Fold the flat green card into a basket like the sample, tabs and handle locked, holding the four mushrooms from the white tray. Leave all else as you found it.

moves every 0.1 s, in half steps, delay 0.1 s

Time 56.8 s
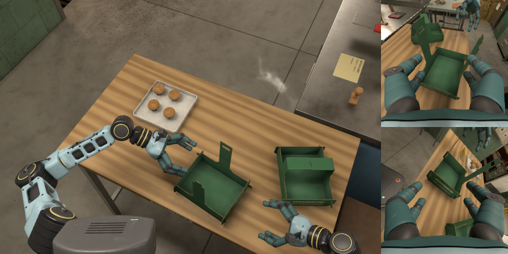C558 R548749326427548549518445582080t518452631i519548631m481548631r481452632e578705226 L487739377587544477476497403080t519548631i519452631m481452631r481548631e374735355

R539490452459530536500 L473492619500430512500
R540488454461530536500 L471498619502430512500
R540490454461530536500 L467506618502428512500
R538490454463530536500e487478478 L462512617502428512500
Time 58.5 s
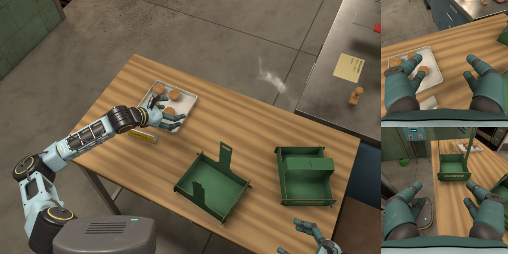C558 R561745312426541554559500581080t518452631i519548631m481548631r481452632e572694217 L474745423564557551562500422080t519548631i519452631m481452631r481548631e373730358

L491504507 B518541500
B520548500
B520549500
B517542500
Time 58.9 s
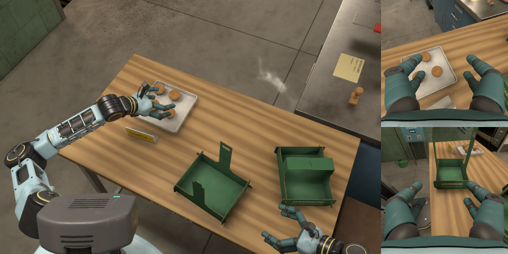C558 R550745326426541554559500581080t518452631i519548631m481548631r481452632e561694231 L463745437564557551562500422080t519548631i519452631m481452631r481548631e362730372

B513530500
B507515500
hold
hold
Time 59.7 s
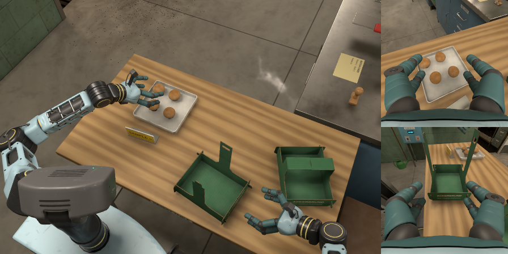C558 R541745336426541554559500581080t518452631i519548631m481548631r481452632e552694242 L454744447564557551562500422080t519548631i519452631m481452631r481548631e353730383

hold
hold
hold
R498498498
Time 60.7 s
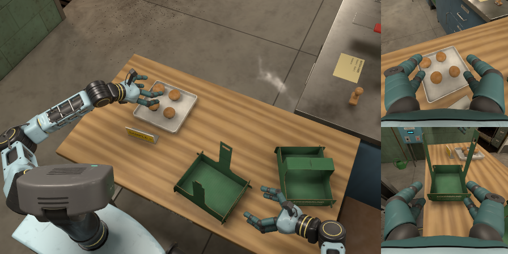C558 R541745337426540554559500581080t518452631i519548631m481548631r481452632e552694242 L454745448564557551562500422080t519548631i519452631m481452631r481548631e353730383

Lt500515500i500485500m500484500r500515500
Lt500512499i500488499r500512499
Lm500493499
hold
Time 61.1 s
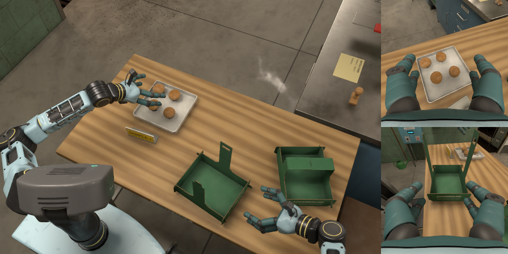C558 R541745337426540554559500581080t518452631i519548631m481548631r481452632e552694242 L454745448564557551562500422110t519564632i519437632m481437632r481563632e353730383

hold
L497510505500504500500t500498500i500502500m500502500r500498500
L494522511500506500500t500488500i500512500m500511500r500488500
L489544522502512498500t500488500
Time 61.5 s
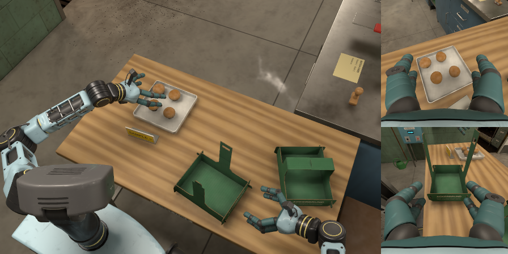C558 R541745337426540554559500581080t518452631i519548631m481548631r481452632e552694242 L454746448565557551562500421112t519565631i519435631m481435632r481565631e353730383

L484562529501518496500t500489500i500511500m500510500r500489500
L483576533503522495500t500489499i500510499m500510499r500490499
L482580531503522495500t500489500i500511500m500510500r500489500
L487568524504518497500t500489500i500511500m500510500r500489500
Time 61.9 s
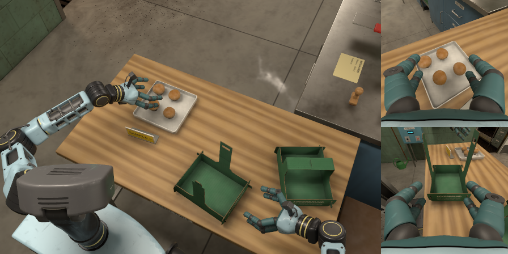C558 R541745337426540554559500581080t518452631i519548631m481548631r481452632e552694242 L452756453571556544553500415084t519550631i519449631m481449632r481551631e352731382

L490550518502514498500t500495500i500510500m500511500r500490500
L493528509t500495500i500504500m500504500r500496500
Lt500496500i500504500m500504500r500496500
Lt500498500i500503500m500502500r500497500
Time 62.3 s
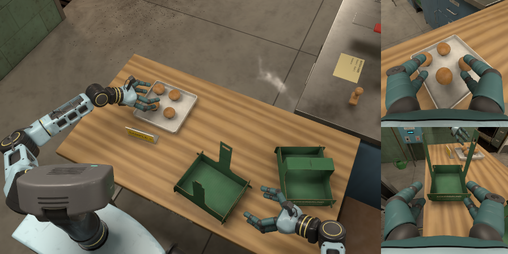C558 R541745337426540554559500581080t518452631i519548631m481548631r481452632e552694242 L451764456574554539546500411066t519541631i519459631m481458632r481541631e354734382

Lt500492499i500514499m500513499r500486499
Lt500497500i500503500m500503500r500496500
Lt500501500i500499500r500501500
L502504500t500503500m500496500
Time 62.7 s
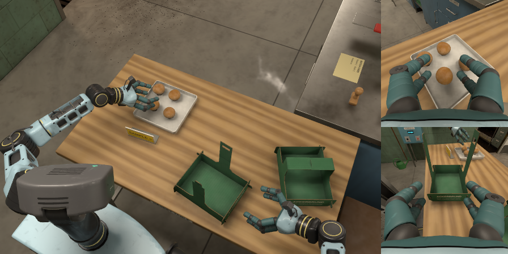C558 R541745337426540554559500581080t518452631i519548631m481548631r481452632e552694242 L451764456574554539546500411053t519536631i519466631m481465631r481534631e354734382

L504514499
L506526501
L508536503
L511542504
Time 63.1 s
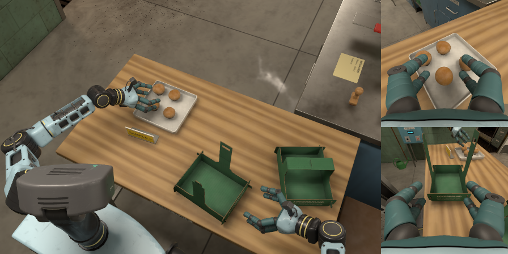C558 R541745337426540554559500581080t518452631i519548631m481548631r481452632e552694242 L452767456574554539546500411061t519538631i519462631m481461631r481538631e355735382

L508542503
L504536501
L502528500
L500518500
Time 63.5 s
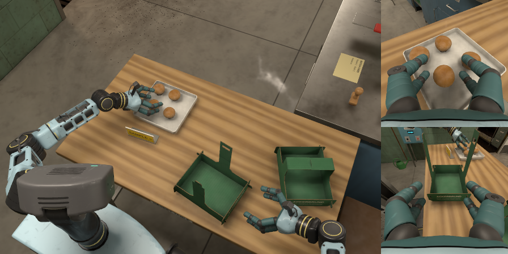C558 R541745337426540554559500581080t518452631i519548631m481548631r481452632e552694242 L453774457575554539546500411061t519539631i519462631m481461631r481539631e358738382

hold
hold
hold
Lt500489500i500511500m500511500r500489500
Lt500493500i500510499m500510499r500490499
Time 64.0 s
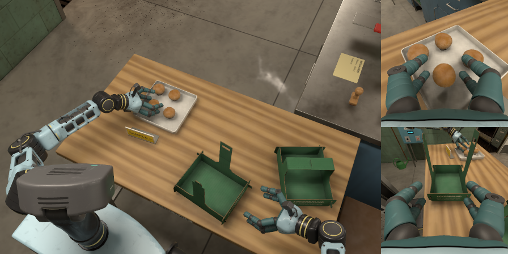C558 R541745337426540554559500581080t518452631i519548631m481548631r481452632e552694242 L453776457574554539546500411061t519539631i519462631m481461631r481539631e359739381

Lt500496500i500504500m500504500r500496500
Lt500496500i500505500m500505500r500495500
Lt500491498i500514497m500514497r500486497
Lt500481495i500529491m500529491r500471491
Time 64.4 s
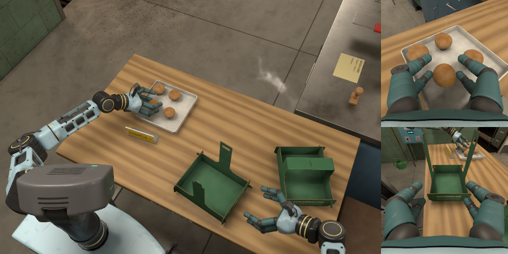C558 R541745337426540554559500581080t518452631i519548631m481548631r481452632e552694242 L453776457574554539546500411046t519532631i519469631m481468631r481532631e359739381

Lt500478492i500534485m500536485r500464485
Lt500505502i500492502m500502500r500499500
L498494498
L498484498r500500501
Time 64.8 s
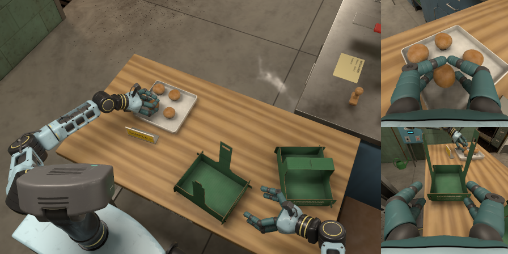C558 R541745337426540554559500581080t518452631i519548631m481548631r481452632e552694242 L453776457574554539546500411000t519513626i519496623m481472631r481527630e359739381

L498466498m500502500
L500450498m500503500r500497500
L500446498
L500450498m500504500r500496500
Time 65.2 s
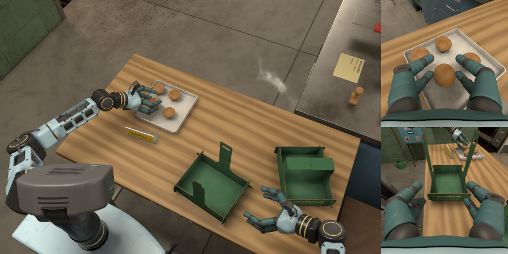C558 R541745337426540554559500581080t518452631i519548631m481548631r481452632e552694242 L453772457574554539546500411038t519528631i519473631m481470631r481530632e358737382

L498464498
Lm500505500r500495500
Lr500495499
Lm500506499r500494499
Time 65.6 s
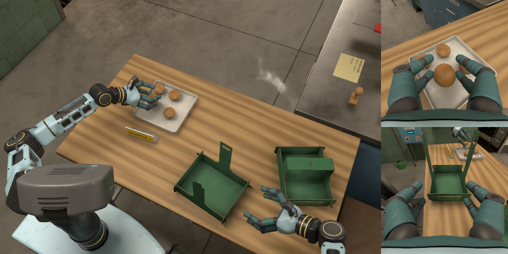C558 R541745337426540554559500581080t518452631i519548631m481548631r481452632e552694242 L453765457574555539546500411039t519528631i519473631m481470632r481530632e357735383

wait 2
Lm500507498r500494498
L499496496500502500500r500493498
L506488487500506500500
L514476474500510498500e497488505
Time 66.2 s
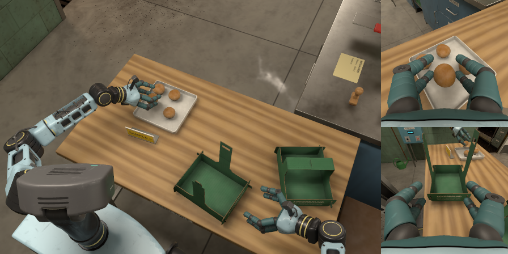C558 R541745337426540554559500581080t518452631i519548631m481548631r481452632e552694242 L453765457575554538546500411039t519528631i519473631m481471631r481529631e357735383

L529458451500518498500m500507498r500492498
L544446427499528496500m500508498
L558448401499538496500
L568454385497544494500
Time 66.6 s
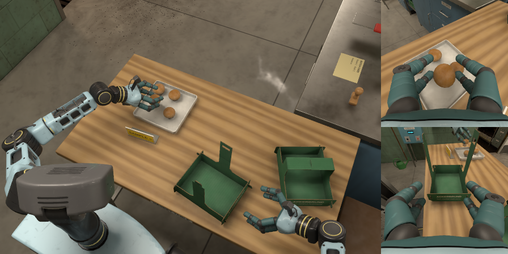C558 R541745337426540554559500581080t518452631i519548631m481548631r481452632e552694242 L458759450578554532538500407039t519528631i519473631m481471631r481529631e356733383

L572468372497550494500m500509499
L575482366497552494500r500492499
L575492362497554494500
L575496360497554492500m500509498r500491499
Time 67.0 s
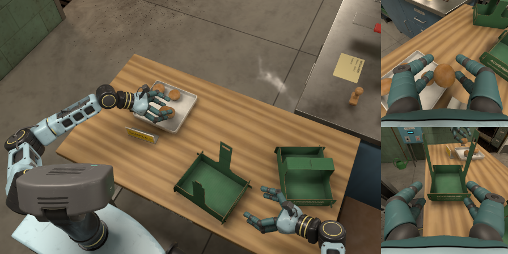C558 R541745337426540554559500581080t518452631i519548631m481548631r481452632e552694242 L469753430585552510513498401039t519528631i519472631m481471631r481529631e358734384

L572498358497556492500m500509498
L570500356497556492500m500510498
L568502357497556492500
L566506357497556492500r500490498
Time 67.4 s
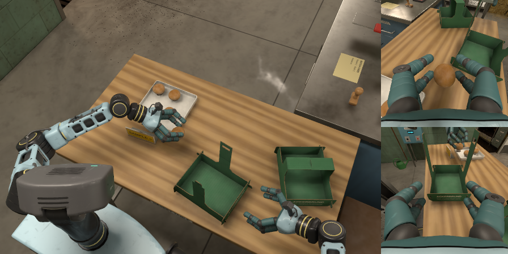C558 R541745337426540554559500581080t518452631i519548631m481548631r481452632e552694242 L482753406586549482482497402039t519528631i519472631m481471631r481529631e366739384

L561510364497552492500
L554514375499548494500e569522502
L542512399499540496500m500510498
L528510427499530496500r500489498
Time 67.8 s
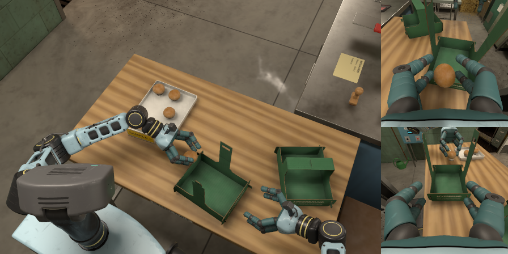C558 R541745337426540554559500581080t518452631i519548631m481548631r481452632e552694242 L492755383578545457453497412039t519528631i519472631m481472631r481529631e377744384

L514506458m500511498
hold
Lr500489497
Lm500511497
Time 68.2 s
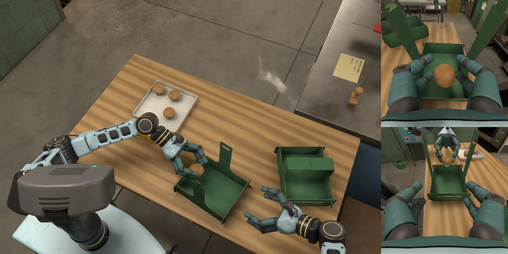C558 R541745337426540554559500581080t518452631i519548631m481548631r481452632e552694242 L496756373573544447442497418039t519528631i519472631m481472631r481528631e383746384

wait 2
Lm500512497
Lr500489497
L496498501
hold
Lr500488498
hold
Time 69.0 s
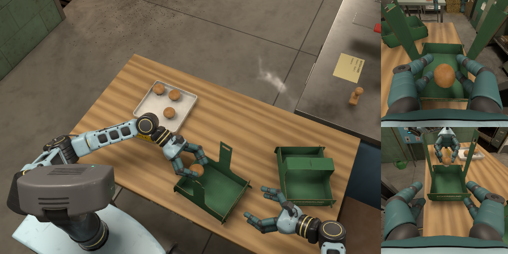C558 R541745337426540554559500581080t518452631i519548631m481548631r481452632e552694242 L496756373573544447442497419039t519528631i519472631m481472631r481528631e383746384

hold
L512502486m500513498
L530504473
L556506455498502498500m500513497
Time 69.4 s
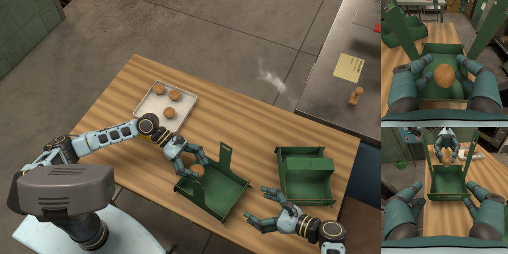C558 R541745337426540554559500581080t518452631i519548631m481548631r481452632e552694242 L497756372572544447442497419039t519528631i519472631m481472631r481528631e383746384

L573508445m500513497
L582512438
L582514436500502498500r500487497
L574526443
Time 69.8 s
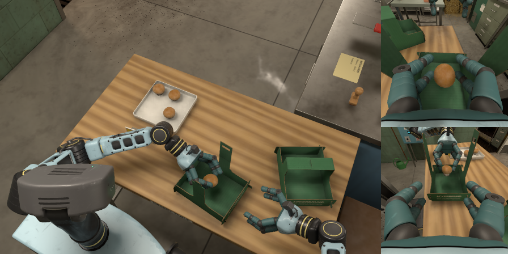C558 R541745337426540554559500581080t518452631i519548631m481548631r481452632e552694242 L509758363572543445441496419039t519528631i519472631m481472631r481528631e393748383

L562542451
L545556463
L529564476
L514564486
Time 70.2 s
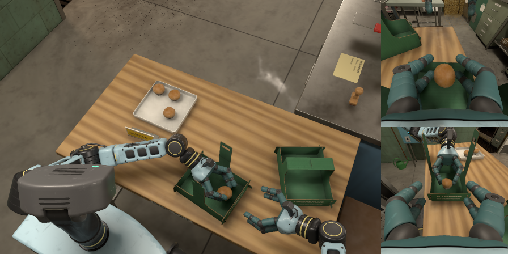C558 R541745337426540554559500581080t518452631i519548631m481548631r481452632e552694242 L520765355572542445440497420039t519528631i519472631m481472631r481528631e404750378

L505558493
L499546496m500513496r500486497
L498532498t500506500i500494500m500507497r500492498
L496518499t500509500i500491500m500503498r500497498
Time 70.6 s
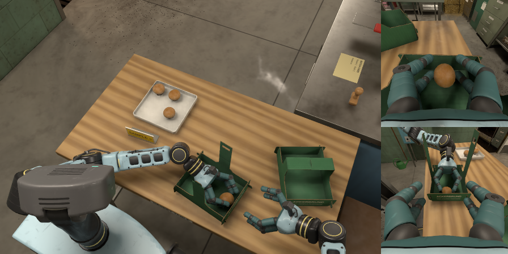C558 R541745337426540554559500581080t518452631i519548631m481548631r481452632e552694242 L521775354572542445440497420039t519528631i519472631m481472631r481528631e405753375

Lm500501499r500499499
Lm500500499r500500499
Lm500499500r500501500
Lm500498500r500502500
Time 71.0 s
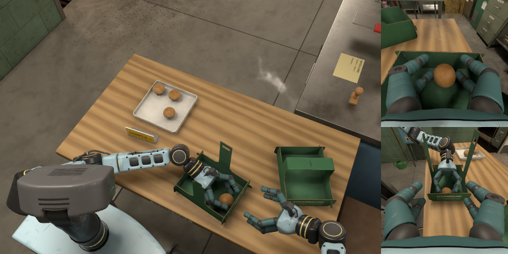C558 R541745337426540554559500581080t518452631i519548631m481548631r481452632e552694242 L521776354572542445440497420056t519536631i519464631m481470630r481530631e405754374

L498498500m500497500r500503500
Lm500496500r500503500
Lm500495501r500504500
Lr500504501
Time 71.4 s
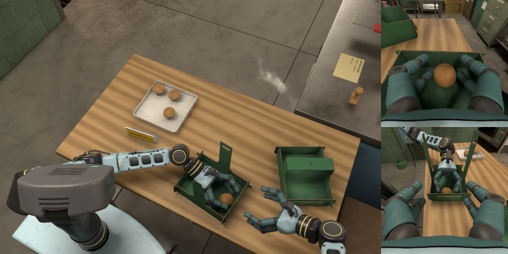C558 R541745337426540554559500581080t518452631i519548631m481548631r481452632e552694242 L521776354572542445441497420057t519537631i519464631m481467630r481533631e405754374

Lm500497501
hold
Lr500501500
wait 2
L498490498
L498478498
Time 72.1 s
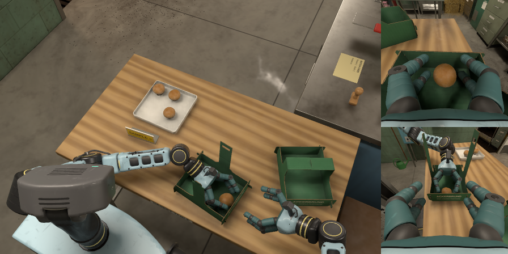C558 R541745337426540554559500581080t518452631i519548631m481548631r481452632e552694242 L521776354572542445441497420057t519537631i519464631m481464631r481536631e405754374

L496458501
L490440503e496480525
L478428513
L461426526
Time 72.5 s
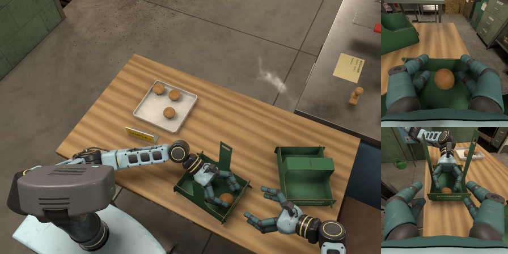C558 R541745337426540554559500581080t518452631i519548631m481548631r481452632e552694242 L521769355572543445441497420057t519537631i519464631m481464631r481536631e405752376

L438436543
L414448559
L394464574
L383474588500498500500t500503500i500497500m500497500r500503500
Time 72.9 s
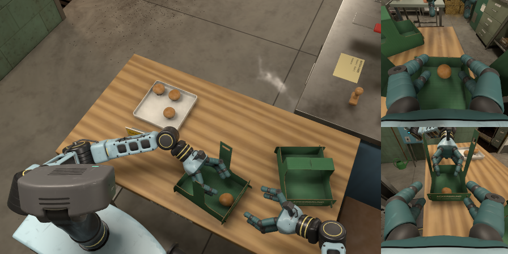C558 R541745337426540554559500581080t518452631i519548631m481548631r481452632e552694242 L510759362572543446441497419057t519537631i519464631m481464631r481537631e397749381

L390476603500490502500
L406476617501480506500t500502500
L431476633503468510500
L451480649506458513500e453458523
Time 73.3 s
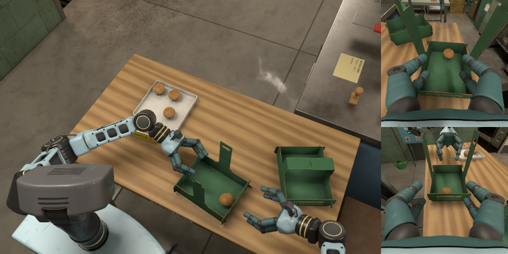C558 R541745337426540554559500581080t518452631i519548631m481548631r481452632e552694242 L494755380575544451447496415061t519539631i519461631m481462631r481539631e382746384

L461486659506450515500
L465492665506444515500
L463494665506442515500
L463496665508442515500
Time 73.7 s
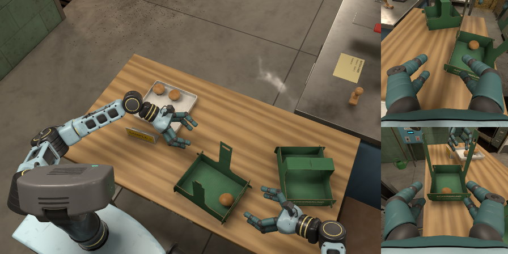C558 R541745337426540554559500581080t518452631i519548631m481548631r481452632e552694242 L488753407582552475473496404062t519539631i519461631m481461631r481539631e375739388

L459500664508442515500
L459506662508444515500
L457518660508444515500
L454530656508444515500
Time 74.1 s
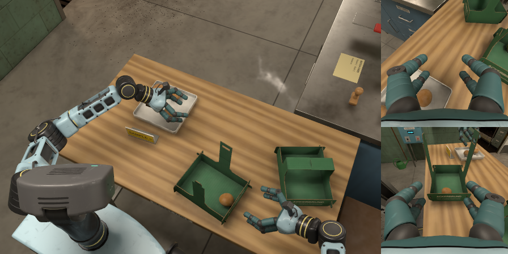C558 R541745337426540554559500581080t518452631i519548631m481548631r481452632e552694242 L482753435580560503505499400062t519539631i519461631m481461631r481539631e375734391

L455544646508446515500
L457552634506452515500
L465548604506462511500
L474540574505472509500
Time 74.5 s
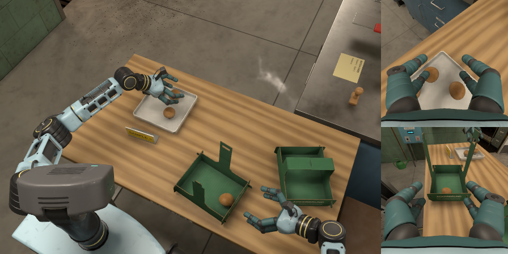C558 R541745337426540554559500581080t518452631i519548631m481548631r481452632e552694242 L475761460570565527533503406062t519539631i519461631m481461631r481539631e379732393

L484526541
hold
hold
L498502498500498500500
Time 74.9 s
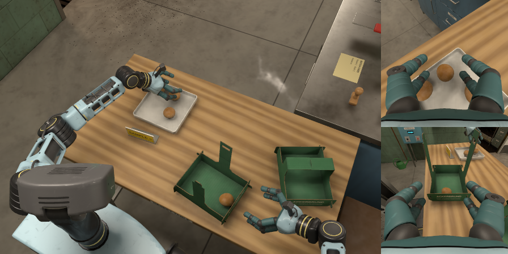C558 R541745337426540554559500581080t518452631i519548631m481548631r481452632e552694242 L472765468566567535542506409062t519539631i519461631m481461631r481539631e383732394

hold
hold
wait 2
L502508502
L505518503
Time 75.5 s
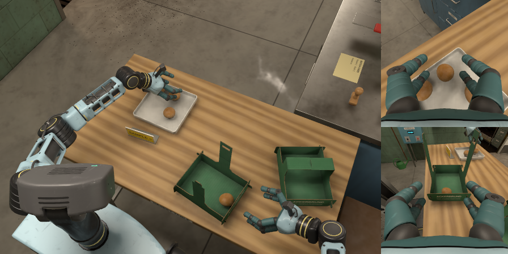C558 R541745337426540554559500581080t518452631i519548631m481548631r481452632e552694242 L473765468565567535542506410062t519539631i519461631m481461631r481539631e383732394

L509532505
L511540506
L511542504
L507538503
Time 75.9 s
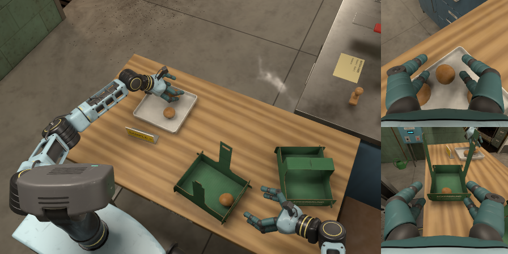C558 R541745337426540554559500581080t518452631i519548631m481548631r481452632e552694242 L474770469565567535542506409062t519539631i519461631m481461631r481539631e386733393

L502530502e514502500
L500524500
hold
hold
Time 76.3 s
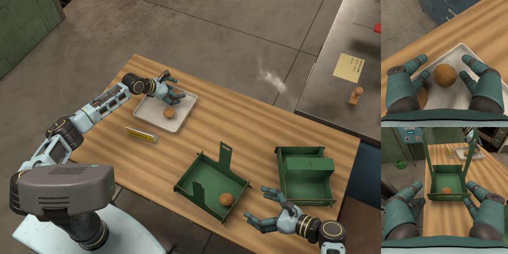C558 R541745337426540554559500581080t518452631i519548631m481548631r481452632e552694242 L475776470565567535542506410062t519539631i519461631m481461631r481539631e388734393

hold
Lt500494500i500506500m500506500r500494500
Lt500497500i500504500m500504500r500496500
Lt500488498i500518497m500518497r500482497
Lt500495500i500505500m500505500r500495500
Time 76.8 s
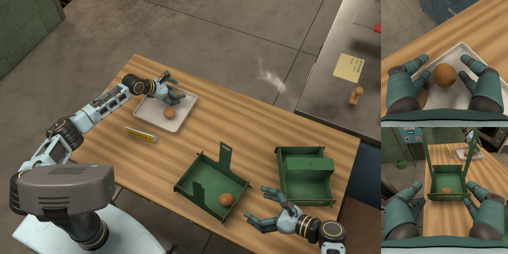C558 R541745337426540554559500581080t518452631i519548631m481548631r481452632e552694242 L475776470565567535542506410055t519536631i519464631m481464631r481536631e388734393

Lt500495500i500505500m500505500r500495500
Lt500497500i500505500m500508499r500493499
Lt500487497i500520495m500522494r500478494
Lt500480494i500531488m500534488r500467488
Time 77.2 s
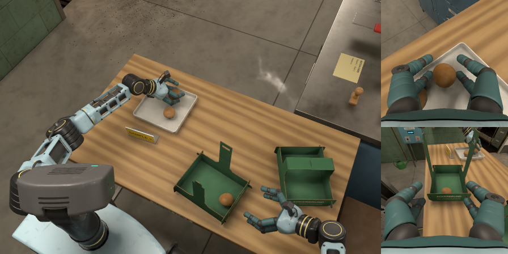C558 R541745337426540554559500581080t518452631i519548631m481548631r481452632e552694242 L475776470565567535542506410041t519529631i519472631m481469631r481531631e388734393

L498498500t500486496i500522492m500528491r500472491
L498488500t500509503i500486504m500501501r500499501
L498476498
L498458498m500501500
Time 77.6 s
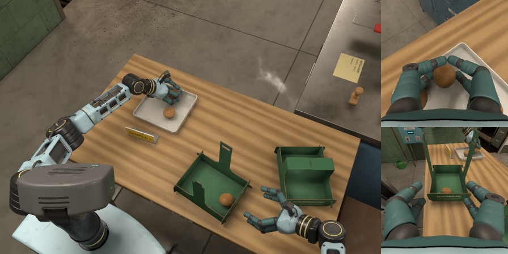C558 R541745337426540554559500581080t518452631i519548631m481548631r481452632e552694242 L475776470565567535542506410004t519515627i519495624m481472631r481528630e389734393

L498446498t500505501
L498446498m500503499r500497500
L498454498
L498472498m500504499r500496500
